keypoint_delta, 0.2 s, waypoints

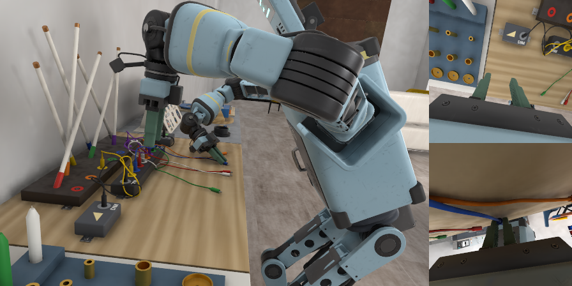R 66 406 1185, 71 57 -42, 51 0 86, 12. L -112 178 630, -9 100 0, 7 0 100, 42. Base. Camera 421, 2 27 96, 100 -9 0

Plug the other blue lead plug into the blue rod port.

R501372470466556549450556531 L501500500498500500497499500 B500500500
